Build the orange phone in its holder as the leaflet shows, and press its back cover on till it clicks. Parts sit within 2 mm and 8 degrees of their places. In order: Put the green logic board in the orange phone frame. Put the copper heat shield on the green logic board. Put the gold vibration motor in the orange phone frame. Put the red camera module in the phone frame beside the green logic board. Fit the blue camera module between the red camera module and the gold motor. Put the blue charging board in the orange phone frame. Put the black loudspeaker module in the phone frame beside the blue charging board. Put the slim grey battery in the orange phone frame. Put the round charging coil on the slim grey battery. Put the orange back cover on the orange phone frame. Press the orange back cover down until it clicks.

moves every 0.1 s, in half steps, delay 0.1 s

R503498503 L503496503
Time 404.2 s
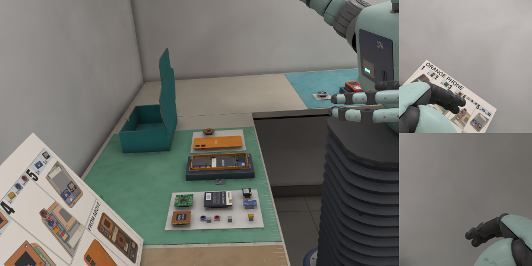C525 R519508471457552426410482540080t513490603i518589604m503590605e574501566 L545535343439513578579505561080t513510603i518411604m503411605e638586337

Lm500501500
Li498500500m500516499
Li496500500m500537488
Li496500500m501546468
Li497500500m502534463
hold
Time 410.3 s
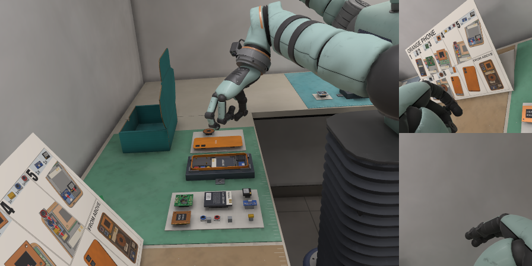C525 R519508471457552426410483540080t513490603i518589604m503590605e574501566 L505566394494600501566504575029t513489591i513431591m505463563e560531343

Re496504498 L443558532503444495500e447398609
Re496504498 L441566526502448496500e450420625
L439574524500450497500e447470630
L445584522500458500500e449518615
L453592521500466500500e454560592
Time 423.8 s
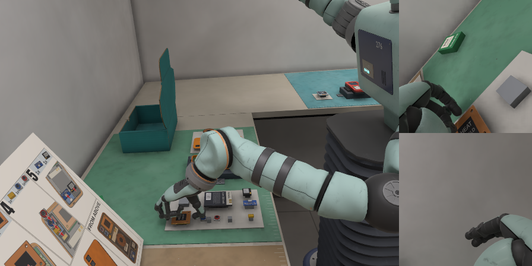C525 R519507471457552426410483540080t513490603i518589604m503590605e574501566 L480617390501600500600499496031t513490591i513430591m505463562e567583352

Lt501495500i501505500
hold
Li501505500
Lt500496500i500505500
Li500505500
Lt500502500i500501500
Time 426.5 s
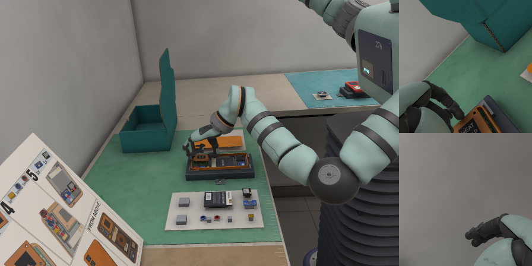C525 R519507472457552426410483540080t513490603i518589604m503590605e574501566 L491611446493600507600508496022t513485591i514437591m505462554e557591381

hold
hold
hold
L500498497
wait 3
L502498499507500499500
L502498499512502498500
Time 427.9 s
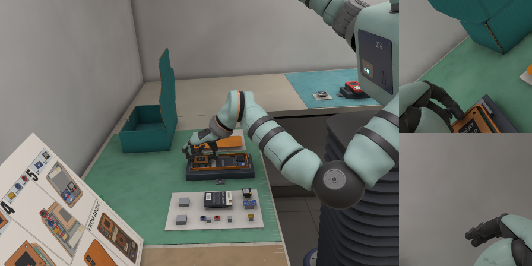C525 R519507472457552426410483540080t513490603i518589604m503590605e574501566 L491613445494599515600506495022t513485591i514437591m505462554e558592379

hold
hold
Lt500498500
Lt500499500i500501500
Lt500501500i500499500
Lt500502500i500498500
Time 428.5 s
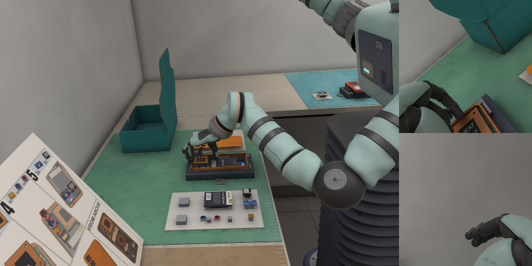C525 R519507472457552426410483540080t513490603i518589604m503590605e574501566 L491613445495599515600506495022t513485591i514437591m505462554e558592379

Lt500503500i500497500
Lt499503500i500497500
Lt498503500i499496500
Li499496500
Lt500501500i499496500
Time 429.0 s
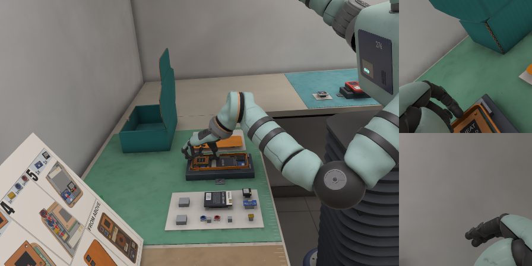C525 R519507472457552426410483540080t513490603i518589604m503590605e574501566 L491613445494599515600506495028t512489591i513434591m505462554e558592379

hold
L503496500
L503488500t501500500i500501500m500501504
L502480499m500500505
L502476499m500500505
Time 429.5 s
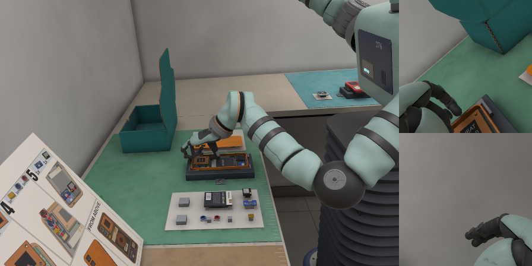C525 R519508472457552426410483540080t513490603i518589604m503590605e574501566 L491612445495599515600506495030t512490591i513431591m505463555e558592379

L503474500m500500504
L503482500m500501503
hold
L502496499m500500501
hold
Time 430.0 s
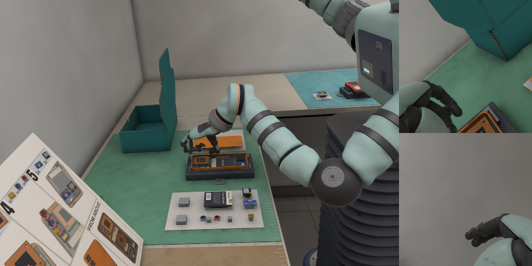C525 R519507472457552426410483540080t513490603i518589604m503590605e574501566 L491608445495599515600506495029t513490591i513432591m505463562e557591379

hold
Le508514516
Le522534536
L503496500e528540550
Le523532543
hold
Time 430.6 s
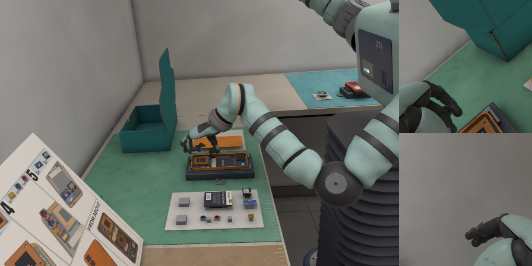C525 R519507472457552426410483540080t513490603i518589604m503590605e574501566 L491608445495599516600506495029t513490591i513432591m505463562e561597386

hold
hold
L507494489500492500500t500498500i500502500
L514490476499482498500t501491499i501508500
L522490461499470496500t501487499i501512500
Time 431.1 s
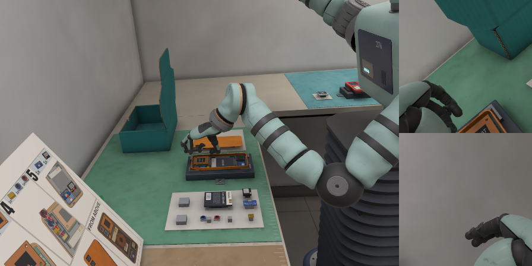C525 R519508472457552426410483540080t513490603i518589604m503590605e574501566 L491608444494599515600506500028t513489591i513433591m505463562e563599389

L528492446498458491500t501489500i501512500
L533494434497448490500i501505500e525522524
L538496427495440491500i501504500e520516515
L538496424495438491500t501500500i500501500e522516521
L537498423495438491500t500505499i501504499m500500499e530522545
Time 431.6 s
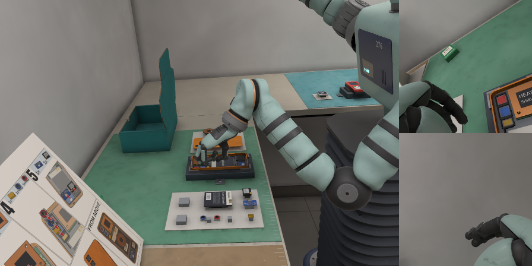C525 R519507472457552426410483540080t513490603i518589604m503590605e574501566 L500607427496599511590499544009t514476591i515445592m505463562e569605392

L538498424494438492500t500502500i500501500m500500501e532522564
L541500424494438492500m500500501e531516565
L540502423494438492500t500496499i500502499m500500499
L538504424492438494500t500497500i499499500m500500499
L538506427493442495500t500498499i500501499
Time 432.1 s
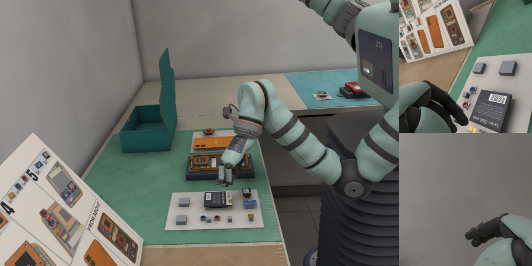C525 R519507472457552426410483540080t513490603i518589604m503590605e574501566 L510607405498600506550496586008t514476590i515448591m505463562e578610407

L535506432493446495500t500499500i500499500m500500501
L528508443493454495500
L523510455495464497500i500499501
L517512468496474498500
L510510481497484500500
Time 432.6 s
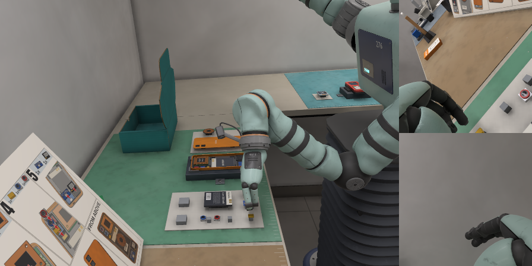C525 R519508472457552426410483540080t513490603i518589604m503590605e574501566 L517610390500600501510499600007t514475590i515446591m505463562e580609415

L506506492
L503500497
hold
hold
L500504500
L500512500
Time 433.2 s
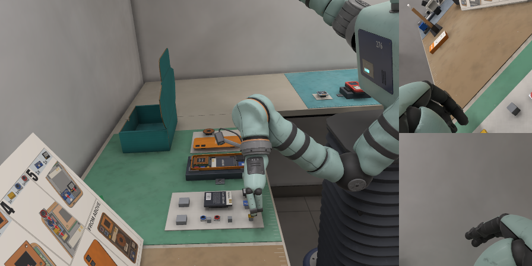C525 R519507472457552426410483540080t513490603i518589604m503590605e574501566 L518612388500600500505500600007t514475590i515446592m505463562e581610415

L500516500
L502518499501500502500
L502514499e506506482
L502508499e502504483
hold
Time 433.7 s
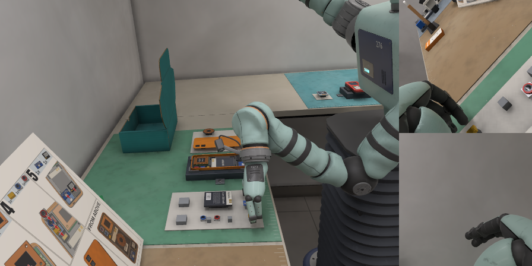C525 R519507472457552426410483540080t513490603i518589604m503590605e574501566 L518616388500600500505500600007t514475590i515446592m505463562e583611412

hold
hold
Lt500496500i500505500
hold
Li500505500
Lt500498500i501505500
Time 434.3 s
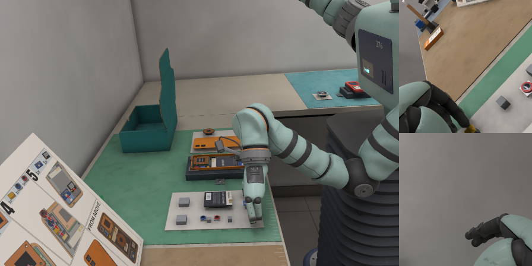C525 R519507472457552426410483540080t513490603i518589604m503590605e574501566 L518617388500600500505500600002t514472590i515450592m505463562e583611411

Lt500498500i501505500
Lt500498500i501505499
Lt500501500i500501499
Lt500499499i500502498m500500498
L502492499m500500497
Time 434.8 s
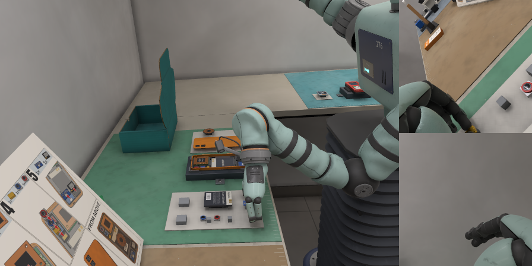C525 R519507472457552426410483540080t513490603i518589604m503590605e574501566 L518617388500600500505500600000t514471591i516454592m505463562e583611411

L502480499t500497499i500503499
L498474507500506500500i500502500m500500497
L493472519500518500500
L486476533500532500500t501497499
L479484546501544502500
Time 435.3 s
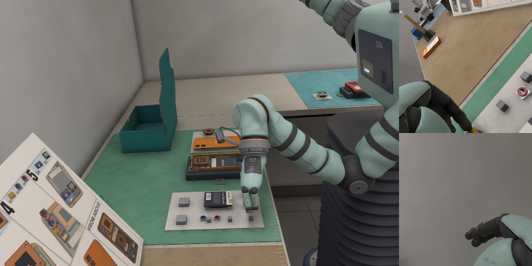C525 R519507472457552426410483540080t513490603i518589604m503590605e574501566 L516612391500600501515499599000t514471590i516455592m505463558e581610413

L475488557503554500500e492504465
L471492565503562500500
L469494570504566502500
L469494570506566501500
L471494568507566502500
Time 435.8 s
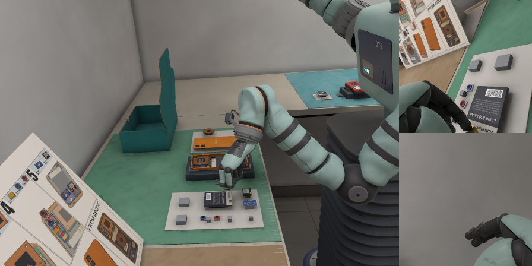C525 R519507472457552426410483540080t513490603i518589604m503590605e574501566 L508610409500600502565498576000t514471590i516454592m505463558e579611404

L468496568505566503500e463476424
L471498565505562503500e459468422
L473498559505558503500
L475498552505552503500
L479498546504546502500
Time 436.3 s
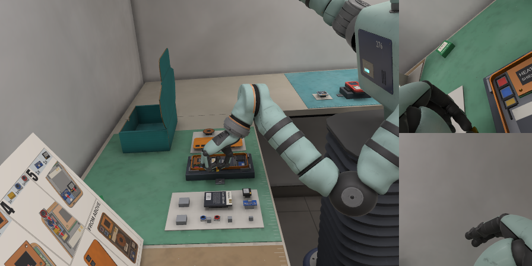C525 R519508472457552426410483540080t513490603i518589604m503590605e574501566 L500610427500600504596499528000t515471590i516454592m505463558e569604387

L485500538504538502500
L487500531504530502500
L491500523504522502500
L494500515503516503500
L496502508501510502500
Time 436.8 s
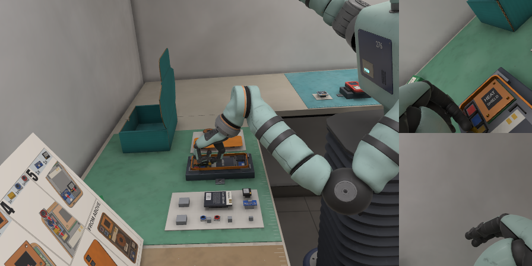C525 R519507472457552426410483540080t513490603i518589604m503590605e574501566 L496611436501600506600500499000t515471590i516454592m505463558e564599382

hold
hold
hold
L500498500506496501500
L499500498510490500500
L499504498509490498500
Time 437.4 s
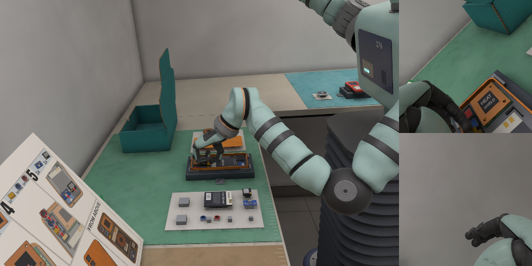C525 R519507472457552426410483540080t513490603i518589604m503590605e574501566 L495611437500600508600500497000t515471590i516454592m505463558e564599381

L500506500507492499500
L500506500
L502504499
hold
L503498500
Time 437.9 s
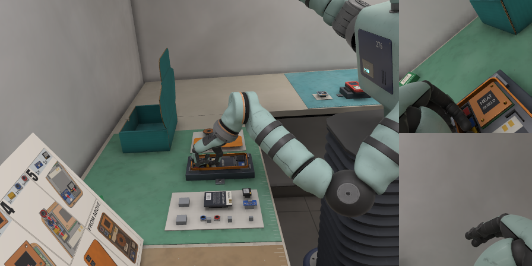C525 R519507472457552426410483540080t513490603i518589604m503590605e574501566 L495614437500599514600499503000t515470590i516454592m505463558e565600382

hold
hold
L502496499
L500496497
hold
hold
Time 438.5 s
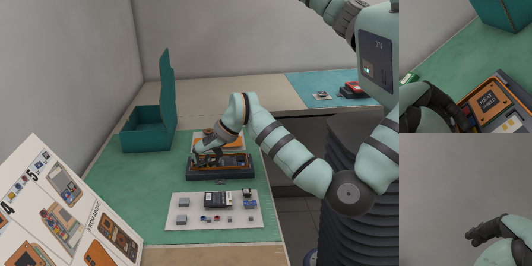C525 R519507472457552426410483540080t513490603i518589604m503590605e574501566 L495614437500599513600499503000t515470590i516455592m505463558e565600382

Lt500498499
Lt500499500i500501500
Lt500501500i500499500
Lt500502500i500498500
Lt500503500i500497500
Lt500504500i499493500m500500502
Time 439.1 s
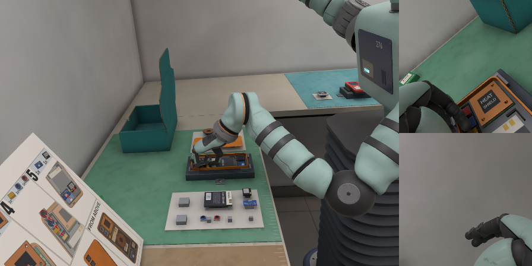C525 R519507472457552426410483540080t513490603i518589604m503590605e574501566 L495614437500599513600499503000t515471591i516454592m505463558e565600382

Lt500502500
hold
Lt500499500m500500502
L503490500
L503480500i500501499m500500502
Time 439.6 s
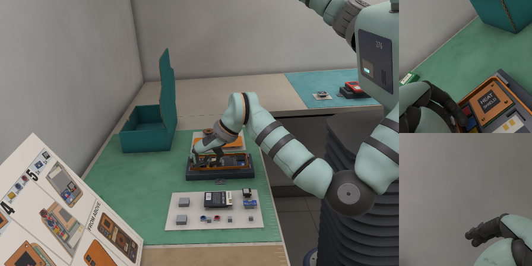C525 R519507472457552426410483540080t513490603i518589604m503590605e574501566 L495614437500599513600499503006t515474591i515447592m505463560e565600382

L502474499
L502474499
L502482499m500500501
hold
hold
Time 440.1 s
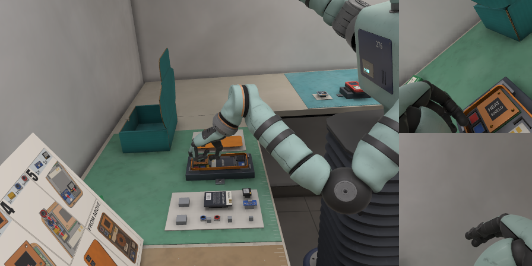C525 R519507472457552426410483540080t513490603i518589604m503590605e574501566 L495609437500599513600499503005t515473591i515448591m505464562e564599383

hold
L504494489500508500500t500503500i500498500
L505490475498516501500
L507490455497526503500t500502500
L507492437495536504500
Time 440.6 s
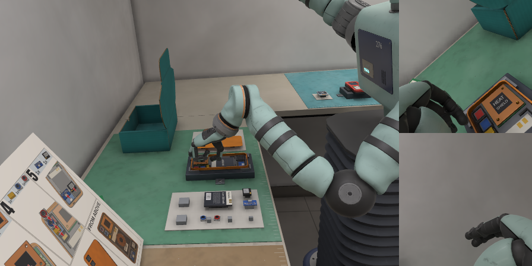C525 R519507472457552426410483540080t513490603i518589604m503590605e574501566 L495608433501599512600500494008t515475591i515446591m505464562e564598379

L509494423494544505500
L511496413494550505500
L511500410494552505500
L508504410493552504500
L508506416491550502500
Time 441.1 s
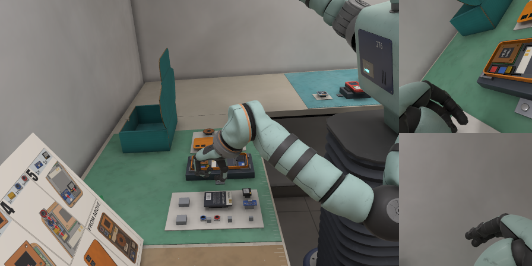C525 R519507471457552426410483540080t513490603i518589604m503590605e574501566 L497608410500600506587503451008t514476591i515446591m505464562e572593358

L509508423493546504500
L509512438494538502500
L507514452494530499500
L504516468497520500500
L503516482497510500500
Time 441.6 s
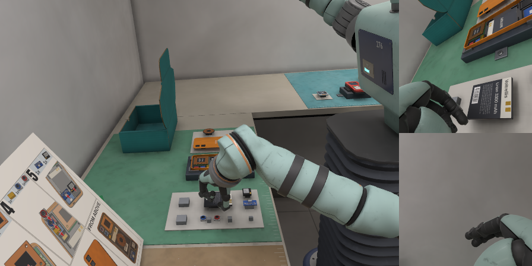C525 R519507471457552426410483540080t513490603i518589604m503590605e574501566 L498612392500600501564501423008t514476591i515446591m505464562e577588348

L503508495497504500500
L503500500
hold
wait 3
L500496503
hold
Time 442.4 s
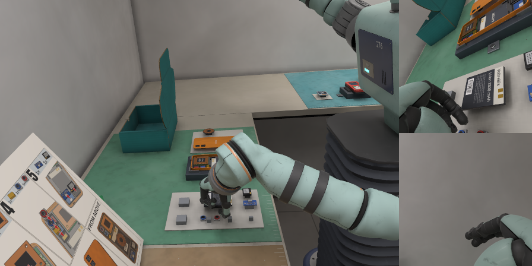C525 R519507471457552426410483540080t513490603i518589604m503590605e574501566 L499614390500600500561500421008t514476591i515446591m505464562e578588348

hold
hold
L503504500500498500500
L503512497500496500500
L503514500501496502500e506516511
L501516502e505516512
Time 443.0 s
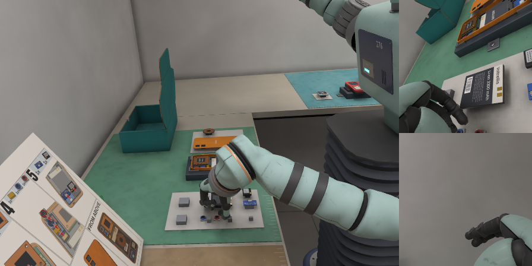C525 R519507471457552426410483540080t513490603i518589604m503590605e574501566 L499615390500600500563500422008t514476591i515446591m505464562e578589348

L503514500e502510509
L503508500
hold
hold
hold
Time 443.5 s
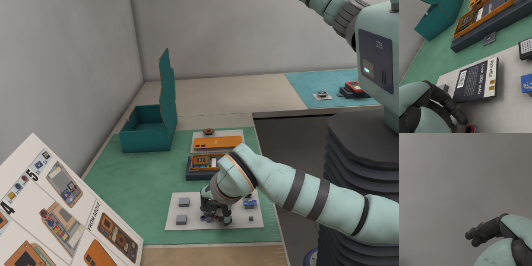C525 R519507471457552426410483540080t513490603i518589604m503590605e574501566 L499619390500600500563501423008t514476591i515446591m505464562e579592350

Lt500495500i500505500
hold
Li500505500
Lt500500499i500501499
Lt501498498i501503498m500500498
Lm500500497
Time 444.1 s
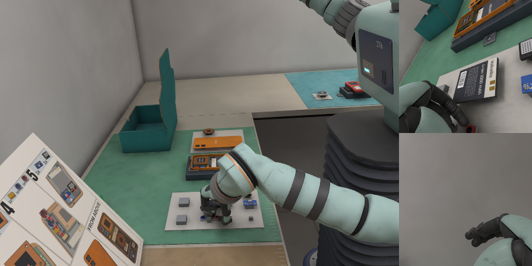C525 R519507471457552426410483540080t513490603i518589604m503590605e574501566 L499619390500600500563501423005t514474591i515449592m505464562e579592350

L501490502t500498499i500503499
L501478502i500501500m500500497
L501466507500496500500t500501501i500499501m500500502
L498460520500490500500t500499500i500501500m500500502
L492464540501480502500t500499501i500501501m500500503
